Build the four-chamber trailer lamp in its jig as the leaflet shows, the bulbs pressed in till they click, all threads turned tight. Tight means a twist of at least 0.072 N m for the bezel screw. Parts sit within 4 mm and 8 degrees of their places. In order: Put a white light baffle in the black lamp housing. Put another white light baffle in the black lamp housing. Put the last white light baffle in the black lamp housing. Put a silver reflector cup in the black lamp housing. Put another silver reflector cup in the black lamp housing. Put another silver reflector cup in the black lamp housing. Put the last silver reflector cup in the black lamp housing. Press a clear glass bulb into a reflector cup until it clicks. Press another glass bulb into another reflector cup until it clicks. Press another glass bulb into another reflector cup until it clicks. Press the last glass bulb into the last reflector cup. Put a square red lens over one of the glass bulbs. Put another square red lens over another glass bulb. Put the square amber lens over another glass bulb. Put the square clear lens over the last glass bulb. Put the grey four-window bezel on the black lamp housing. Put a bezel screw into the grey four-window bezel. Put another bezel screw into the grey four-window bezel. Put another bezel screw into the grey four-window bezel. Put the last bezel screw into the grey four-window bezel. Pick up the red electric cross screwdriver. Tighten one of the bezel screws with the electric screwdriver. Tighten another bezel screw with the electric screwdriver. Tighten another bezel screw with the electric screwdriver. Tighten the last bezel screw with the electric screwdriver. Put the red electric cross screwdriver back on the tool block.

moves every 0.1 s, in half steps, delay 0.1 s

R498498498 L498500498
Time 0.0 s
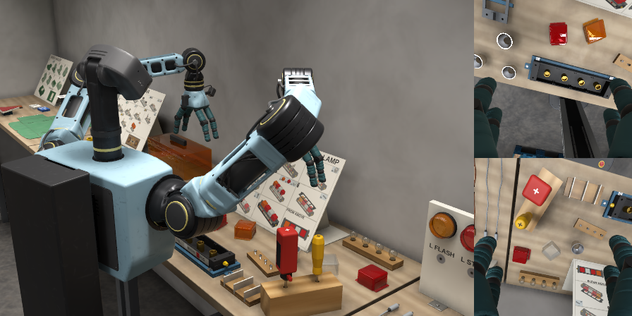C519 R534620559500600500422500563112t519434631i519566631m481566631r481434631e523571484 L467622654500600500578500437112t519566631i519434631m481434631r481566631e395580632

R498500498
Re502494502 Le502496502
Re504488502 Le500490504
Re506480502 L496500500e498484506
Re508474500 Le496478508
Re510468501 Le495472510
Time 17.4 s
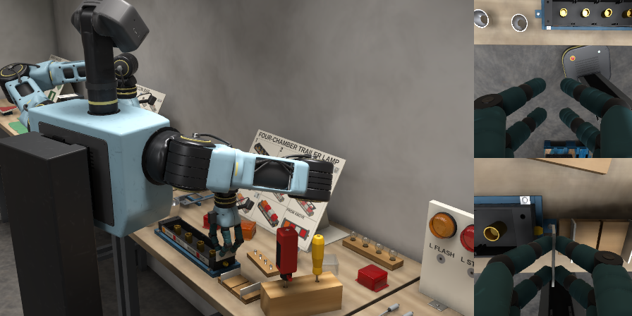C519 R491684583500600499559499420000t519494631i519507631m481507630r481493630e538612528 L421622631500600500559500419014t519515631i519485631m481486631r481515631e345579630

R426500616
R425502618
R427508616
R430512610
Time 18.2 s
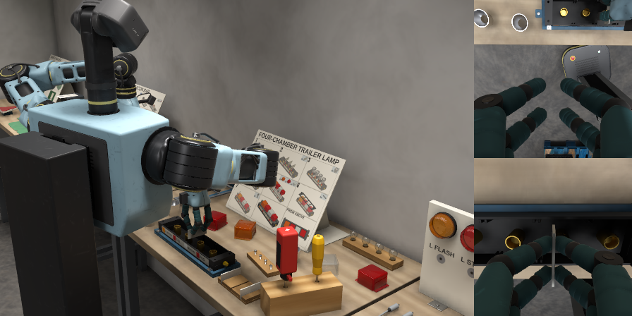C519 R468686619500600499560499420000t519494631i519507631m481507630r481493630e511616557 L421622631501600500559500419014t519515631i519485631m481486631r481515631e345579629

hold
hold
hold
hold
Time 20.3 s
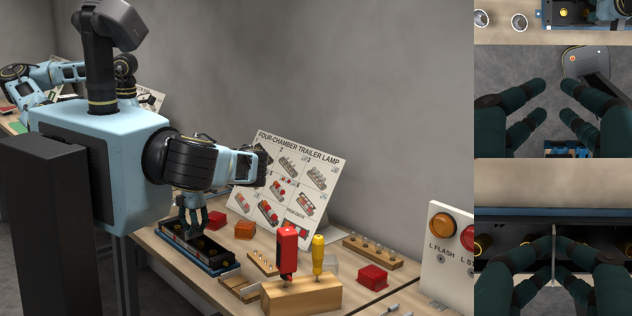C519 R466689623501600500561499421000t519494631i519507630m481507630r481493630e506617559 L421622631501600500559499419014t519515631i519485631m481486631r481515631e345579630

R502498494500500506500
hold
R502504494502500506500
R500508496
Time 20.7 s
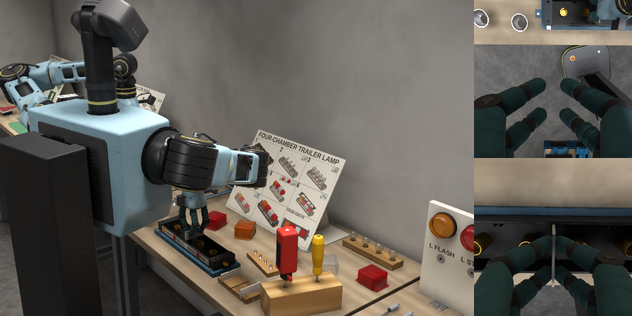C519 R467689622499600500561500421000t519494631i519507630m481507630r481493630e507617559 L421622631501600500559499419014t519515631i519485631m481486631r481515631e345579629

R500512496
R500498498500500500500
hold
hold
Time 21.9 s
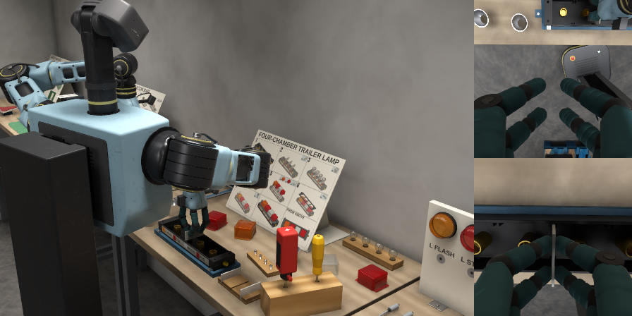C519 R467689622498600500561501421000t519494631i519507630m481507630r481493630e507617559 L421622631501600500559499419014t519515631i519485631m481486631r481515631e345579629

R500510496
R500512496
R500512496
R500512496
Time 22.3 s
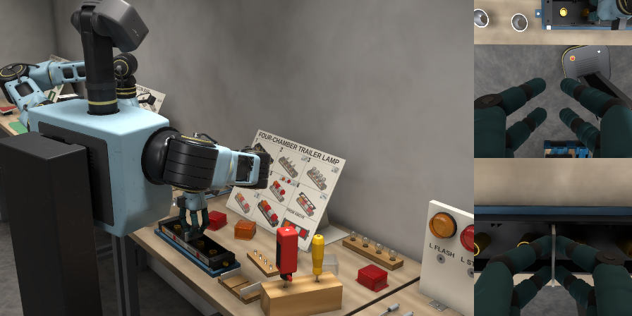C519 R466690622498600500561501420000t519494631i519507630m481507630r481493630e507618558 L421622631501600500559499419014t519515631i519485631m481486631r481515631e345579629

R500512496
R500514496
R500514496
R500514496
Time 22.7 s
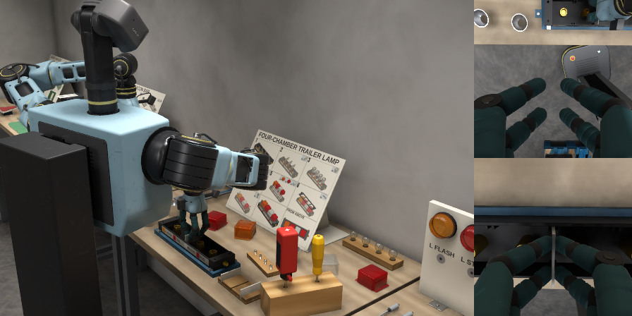C519 R466693622498600500561501421000t519494631i519507630m481507630r481493630e507619558 L421622631501600500559499419014t519515631i519485631m481486631r481515631e345579630

R500514496
R500512496
R500512496
R500512496
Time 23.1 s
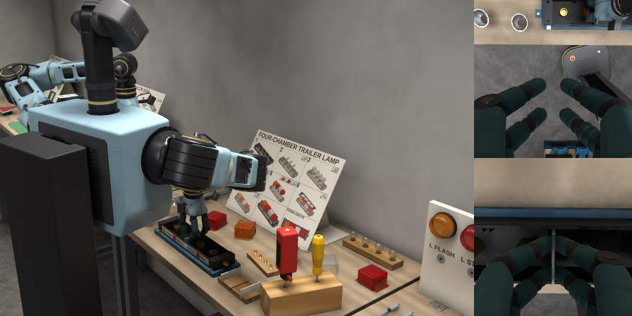C519 R466695622498600500561501421000t519494631i519507630m481507630r481493630e506620558 L421622631501600500559499419014t519515631i519485631m481486631r481515631e345578630

hold
hold
R500502496
hold
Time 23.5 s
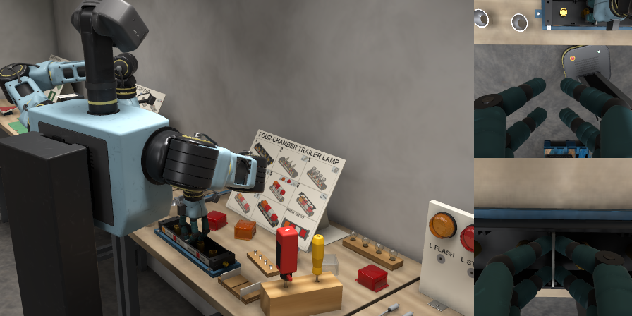C519 R466696622498600500561501421000t519494631i519507630m481507630r481493630e505620558 L421622631501600500559499419014t519515631i519485631m481486631r481515631e345578630

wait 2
Rt500511495i500482491m500482490r500517491
R500500496t500504498i500493497m500493497r500507497
Rt500499500i500501500m500501500r500499500
R500496496t500497500i500503500m500503500r500497500
R500476496t500496500i500505500m500505500r500496500
R500452496t500498500i500502500m500502500r500499500
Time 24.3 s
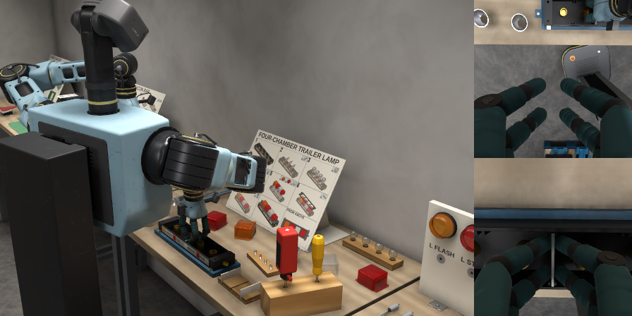C519 R466697622498600500561501421001t519492631i519509631m481509631r481491631e505620558 L421622631501600500559499419014t519515631i519485631m481486631r481515631e345579629

R505432490t500495500i500504500m500505500r500496500
R513432477500500498500r500496500
R531460450498500496500t500496500
R546494420498500494500
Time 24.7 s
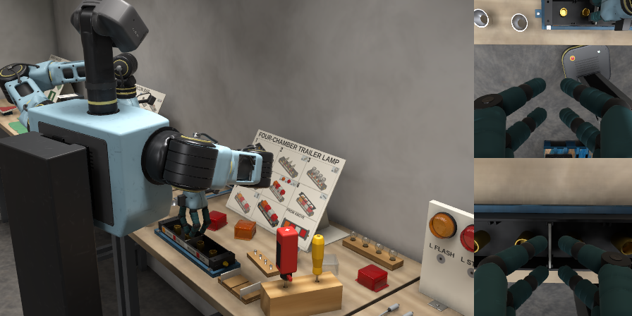C519 R467688620499600501561501420011t519486631i519514630m481514631r481487631e509617558 L421622631501600500559499419014t519515631i519485631m481486631r481515631e345579629

R564508395496502492500
R573506378497502490500
R577498370495502490500
R577492368495502490500
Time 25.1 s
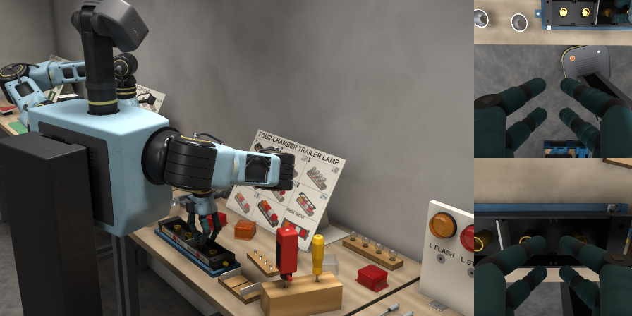C519 R477688606503600500560498420013t519485631i519514630m481515631r481485631e521615550 L421622631501600500559499419014t519515631i519485631m481486631r481515631e345579629

R577492366495500490500
R577490368495500490500
R577490366495502490500i500501500
R579490368495502490500
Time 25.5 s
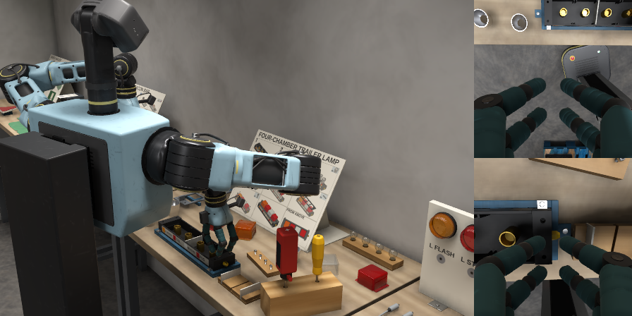C519 R488686589508600499560494420013t519485631i519514630m481515631r481485631e534612535 L421622631501600500559499419014t519515631i519485631m481486631r481515631e345579629

R577490368495502490500
R575490372495502490500
R564492387494502492500
R553494409
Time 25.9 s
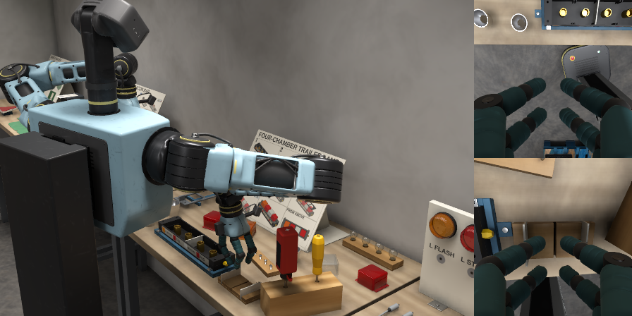C519 R501685567514599497558489419014t519485631i519515631m481515631r481485631e543609517 L421622631501600500559499419014t519515631i519485631m481485631r481515631e345579629

R533496440496500496500
hold
R507498486
hold
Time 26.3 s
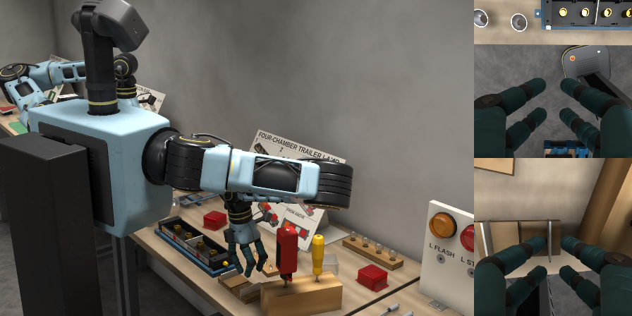C519 R507684558516599496558487419014t519485631i519515631m481515631r481485631e545606504 L421622630501600500559499419014t519515631i519485631m481486631r481515631e345579629

hold
hold
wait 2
R500518500496502506500
R500536502491504512500
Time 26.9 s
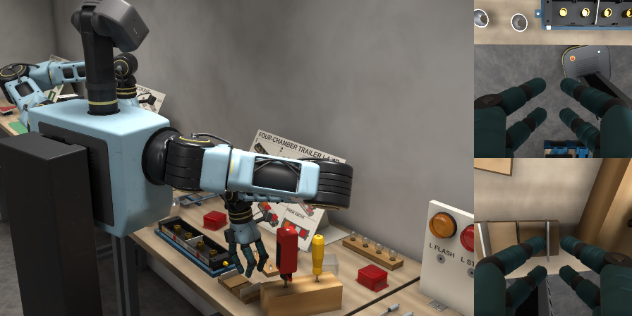C519 R507684557516599495558486420014t519485631i519515631m481515631r481485631e545606504 L421622631501600500559500419014t519515631i519485631m481486631r481515631e345579629

R500552502489504513500
R500560502491504512500
R498558500
R498552498498502504500t500505500i500496500m500496500r500504500
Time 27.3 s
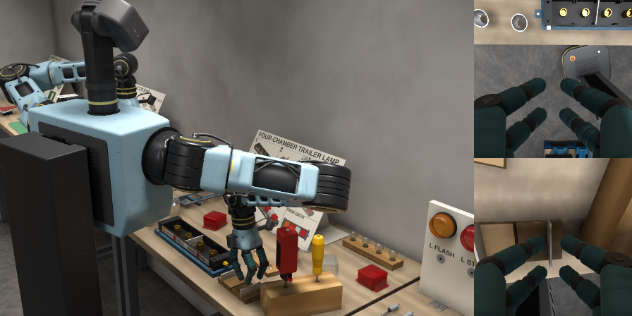C519 R507689558511599490557486419014t519485631i519515631m481515631r481485631e544609506 L421622631501600500559499419014t519515631i519485631m481486631r481515631e345579629

R498536498
Rt500505500m500496500r500504500
R500508498t500505500i500496500m500496500r500504500
Rt500505500m500496500r500504500
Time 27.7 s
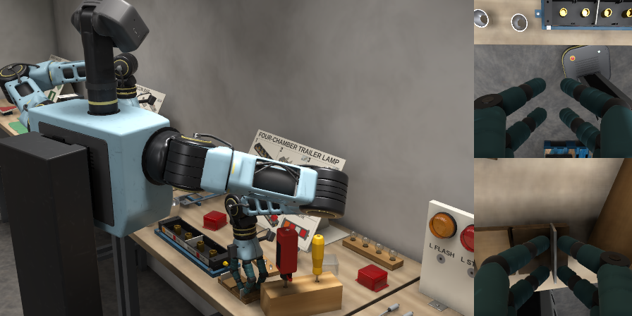C519 R507697558508599488557486419007t519489631i519512631m481512631r481488631e543612507 L421622631501600500559500419014t519515631i519485631m481486631r481515631e345579629

Rt500505500i500496500m500496500r500504500
Rt500500499i500496500m500501500r500504500
Rt500503498i500496498m500496498r500503498
Rt500509495i500488494m500486493r500512494
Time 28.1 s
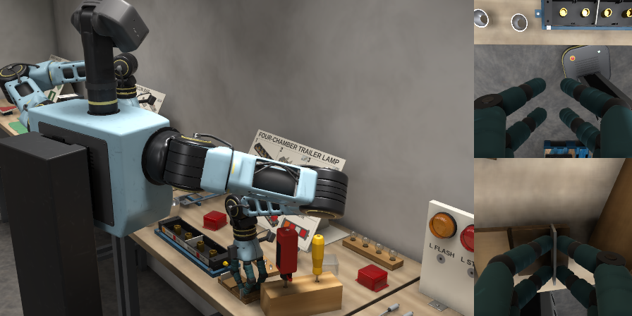C519 R507697558508599488557486419000t519493632i519510631m481509631r481492631e543612507 L421622631501600500559499419014t519515631i519485631m481486631r481515631e345579629

R500496498t500515492i500481489m500478488r500519489
R498476500t500516492i500479488m500477488r500521488
R494452506
R480438529m500479488e504474528
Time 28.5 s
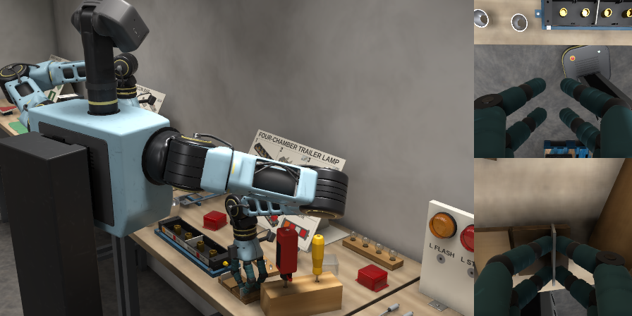C519 R507697558508599488557486419000t519494630i519508630m481507630r481494630e543612507 L421622631501600500559499419014t519515631i519485631m481486631r481515631e345579629

R463436558500498502500
R445446589
R434458609
R427472620500498500500
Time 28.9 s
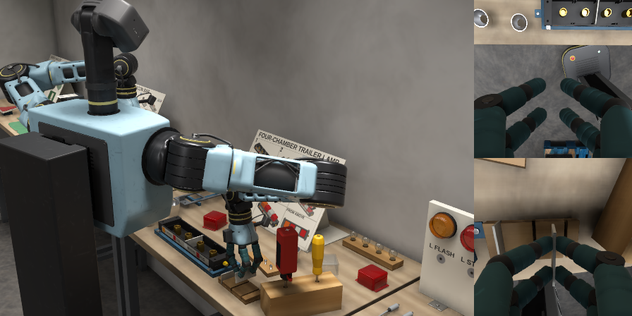C519 R503688565508599489557486419000t519495630i519508630m481507630r481494630e543609514 L421622630501600500559500419014t519515631i519485631m481486631r481515631e345579629

R423482624502498500500
R423490624
R421496624502498502500
R423504622502498502500
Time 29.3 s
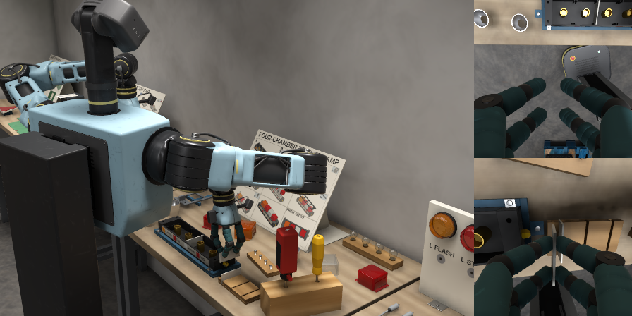C519 R492684584508599488558485420000t519495630i519508630m481507630r481494630e535611534 L421622631500600500559500419014t519515631i519485631m481486631r481515631e345579629

R427512618502496502500
R436516603
R449518581
R467514550
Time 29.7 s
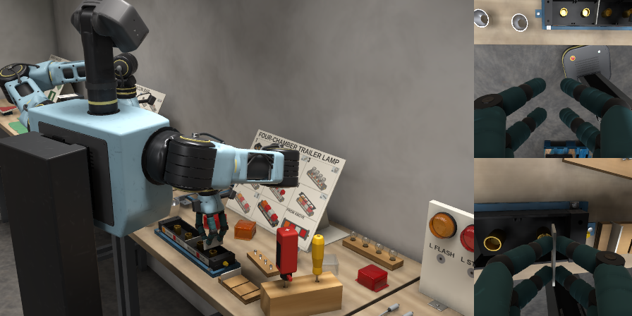C519 R480685602507599488559486421000t519495630i519508630m481507630r481494630e522613550 L421622631501600500559500419014t519515631i519485631m481486631r481515631e345579629

hold
hold
hold
hold
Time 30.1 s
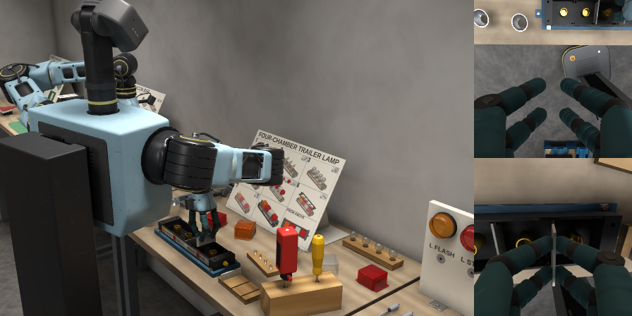C519 R476687609507599488560486421000t519495630i519508630m481507630r481494630e516614555 L421622631501600500559499419014t519515631i519485631m481486631r481515631e345578629

hold
hold
Rt500514493i500479488
R502500496
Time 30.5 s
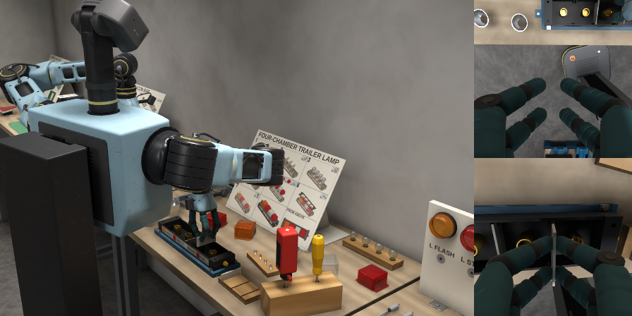C519 R476687609507599489560487421000t519495630i519508630m481507630r481494630e516614555 L421622631501600500559499419014t519515631i519485631m481486631r481515631e345579629

hold
hold
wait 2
R502500496504498502500
R502502494510498507500
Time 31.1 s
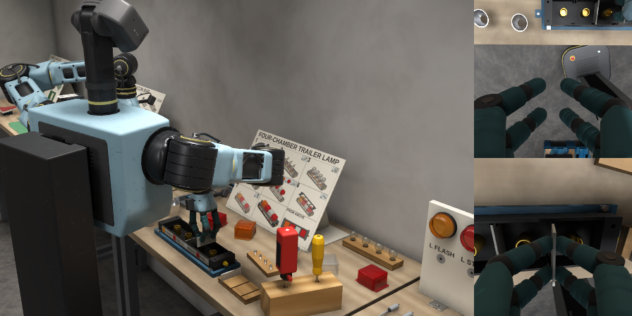C519 R476687609507599489560487421000t519495630i519508630m481507630r481494630e516614554 L421622631501600500559499419014t519515631i519485631m481486631r481515631e345579629

R502506494514496509500
R502508494
R502512496
R500512496
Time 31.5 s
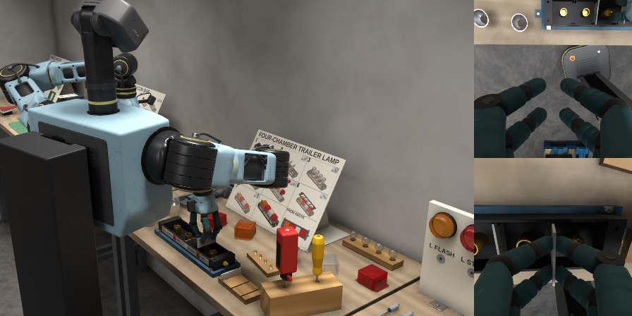C519 R476688609504600494561493421000t519495630i519508630m481507630r481494630e519615552 L421622631501600500559499419014t519515631i519485631m481486631r481515631e345579629

R498514498
R498514498
R500498498
Rt500513494r500522487
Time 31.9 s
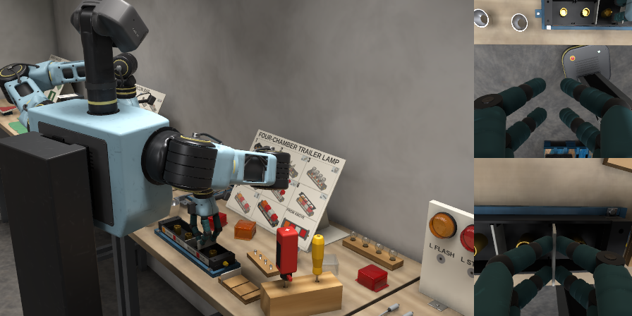C519 R476690609504600495561494421000t519495630i519508630m481507630r481494630e519616552 L421622631501600500559499419014t519515631i519485631m481486631r481515631e345579629

hold
hold
R500498496
hold
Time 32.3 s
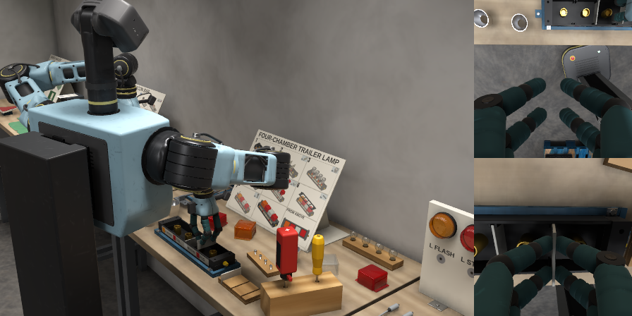C519 R476690609504600495561494421000t519495630i519508630m481507630r481494630e519616552 L421622631501600500559499419014t519515631i519485631m481486631r481515631e345579629

hold
R500498496502500500500
R500498494504500502500
R500500494
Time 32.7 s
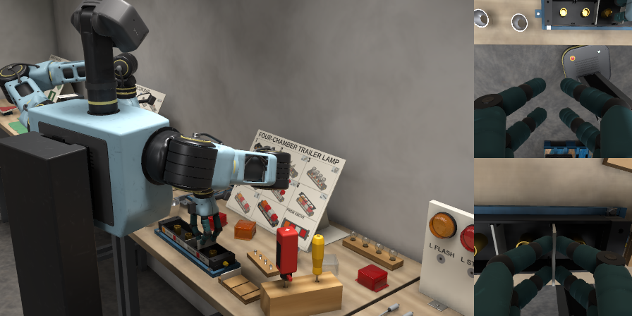C519 R476689609503600495561494421000t519495630i519508630m481507630r481494630e519616552 L421622631501600500559499419014t519515631i519485631m481486631r481515631e345579629

R500504496504500502500
R500508496
R500512498
R500514498
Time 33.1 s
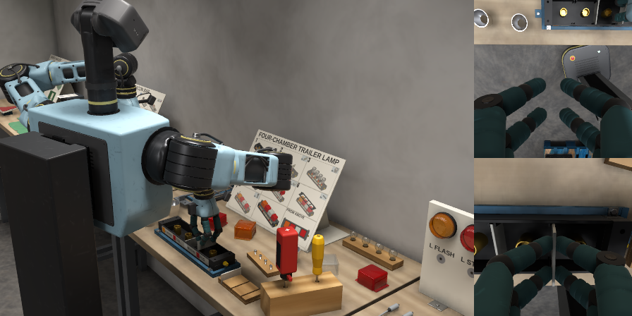C519 R476690608502600497562496421000t519495630i519508630m481507630r481494630e520616551 L421622631501600500559499419014t519515631i519485631m481486631r481515631e345579629

R500514496
R500514496
R500512496
R500512496
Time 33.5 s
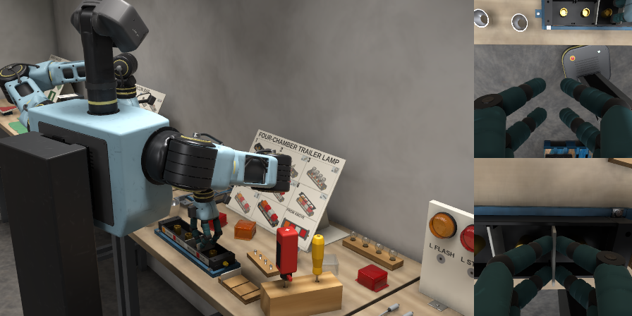C519 R476692608502600497561496421000t519495630i519508630m481507630r481494630e519617551 L421622631501600500559499419014t519515631i519485631m481486631r481515631e345579629

R500512496
R500514496
R502514496
R502514496
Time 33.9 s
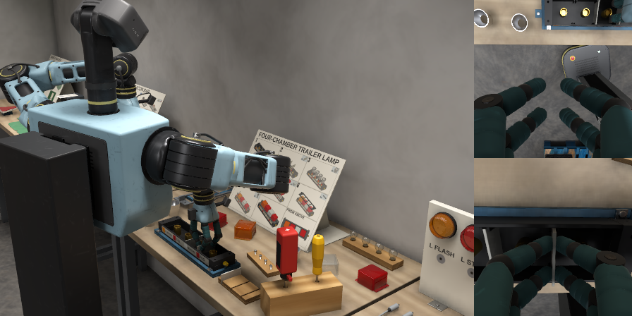C519 R476694608502600497561496421000t519495630i519508630m481507630r481494630e519618551 L421622631501600500559499419014t519515631i519485631m481486631r481515631e345579629

R502512496
R500510496
hold
hold
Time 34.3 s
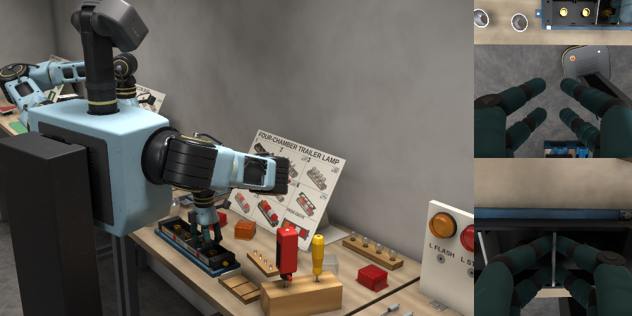C519 R476696608502600497561496421000t519495630i519508630m481507630r481494630e518619551 L421622631501600500559499419014t519515631i519485631m481486631r481515631e345579629

hold
Rt500512495i500481490m500481490r500520489
R502502496t500505498i500491496m500491496r500509496 L504502494
Rt500499500i500501500m500501500r500499500 L519514481
R502498496t500497500i500503500m500503500r500497500 L540532466
R502478498t500496500i500504500m500504500r500496500 L565552447
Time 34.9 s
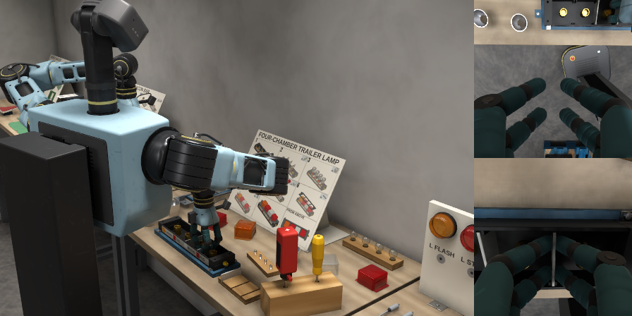C519 R476697608502600497562496421000t519494631i519508630m481507630r481493630e518619551 L421622631501600500559499419014t519515631i519485631m481485631r481515631e346578630

R504454496t500498500i500501500m500501500r500499500 L586570433
R516440493500494500500t500495500i500505500m500505500r500496500 L596580423e620442535
R533442486500484500500t500483500i500517500m500517500r500484500 L601584417500502498500e641444530
R568460474500468502500t500478501i500521501m500521501r500479501 L603586416e655458525
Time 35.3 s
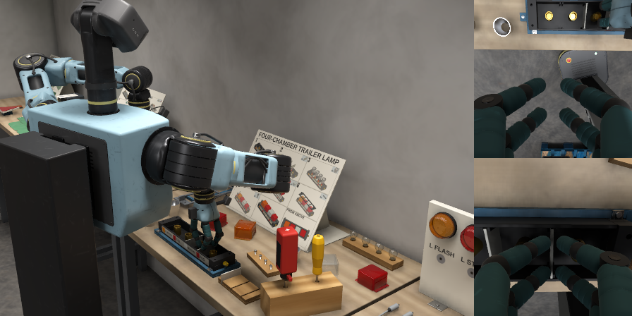C519 R477693608503600497562496421005t519490631i519511630m481510630r481490631e520617550 L431630624500600500559500419014t519515631i519485631m481485631r481515631e358571635

R598476461500454502500t500483500i500516500r500482500 L603586414e665476517
R625486453500444502500i500509500m500510500 L605588414e670494509
R637486447500438502500 L605588414e670508497
R641484448500436502500 L605588414498502498500
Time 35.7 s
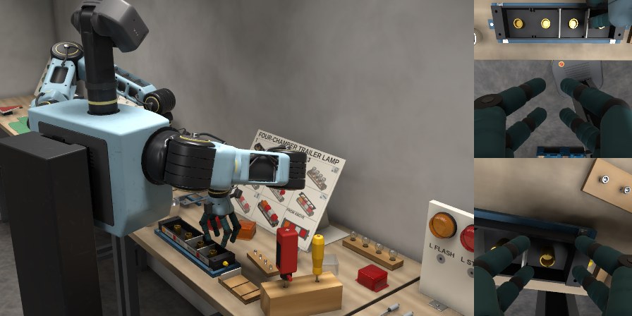C519 R489687604502600498576497436047t519468631i519531631m481530631r481469631e529612543 L449645610499600501559501419014t519515631i519485631m481485631r481515631e383565638

R639482448500434502500 L605588414
R639482448500434502500 L605588414
R639482450500434502500 L605586416
R639482450500434502500 L603586416500502496500
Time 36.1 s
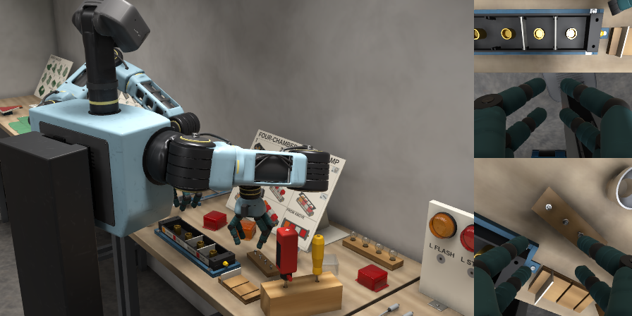C519 R511684597501600499594498465049t519467631i519532631m481533631r481467631e538608529 L465659598499600500558501419014t519515631i519485631m481485631r481515631e409569636

R639480450500434502500 L603586416
R637480449502436500500 L601586417
R633482451502438500500 L599584419e603572420
R617484456502446500500 L586574429
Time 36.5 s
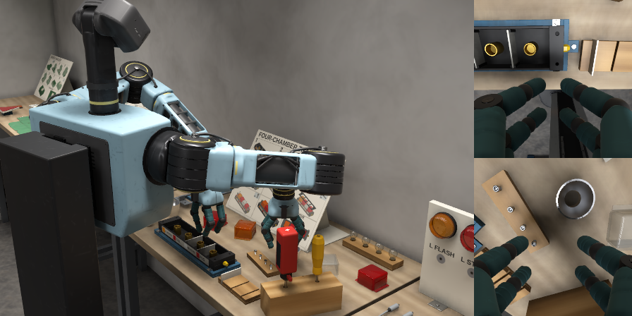C519 R533682589500600499600500499049t519467631i519533631m481533631r481467631e543604517 L481672586499600500558501418014t519515631i519485631m481485631r481515631e429580627

R592486465500454500500 L571560442
R557490477500470500500 L546538462
hold
hold
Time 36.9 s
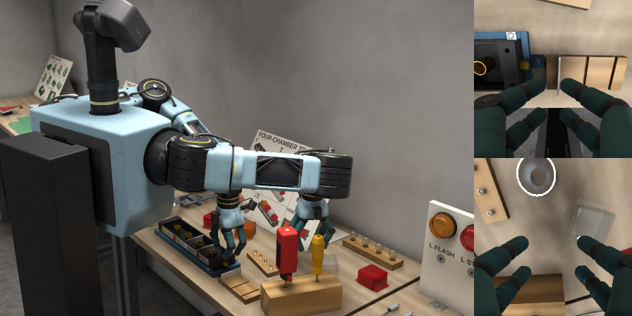C519 R549680584499600500597500523049t519467631i519533631m481533631r481467631e545602510 L493682577499600500557501418014t519515631i519485631m481485631r481515631e441589616

hold
hold
L498500498
hold
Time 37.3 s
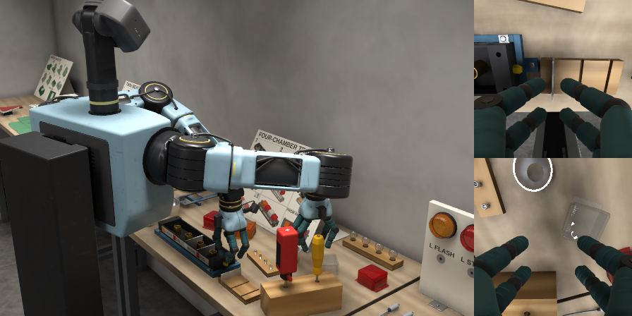C519 R551680583500600500596500528049t519467631i519533631m481533631r481467631e545602510 L495684576500600500557500418014t519515631i519485631m481485631r481515631e442590615

hold
hold
R494498502
R494498502
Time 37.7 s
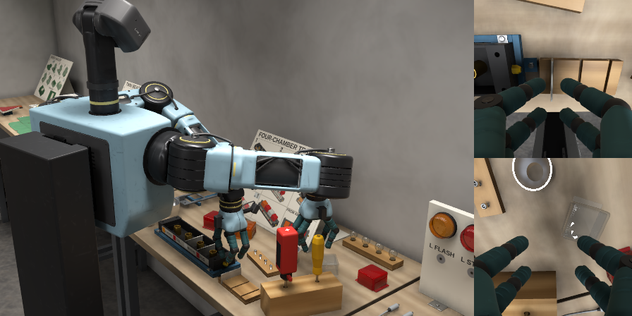C519 R551680583500600500596500528049t519467631i519533631m481533631r481467631e545602510 L495684575500600500557500418014t519515631i519485631m481485631r481515631e442590615

hold
hold
hold
L496516500500502500500
L496534500e502534500
